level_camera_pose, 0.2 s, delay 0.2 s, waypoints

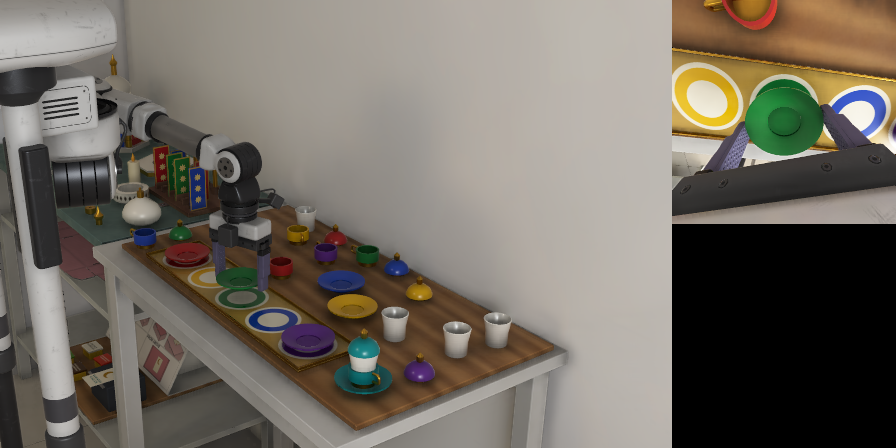R -170 738 1591, -1 100 0, 83 0 -55, 91. Base. Camera 1555, 0 37 93, 100 -1 0
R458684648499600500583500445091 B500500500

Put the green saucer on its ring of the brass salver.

R458684648500600500583500444084 B501500500
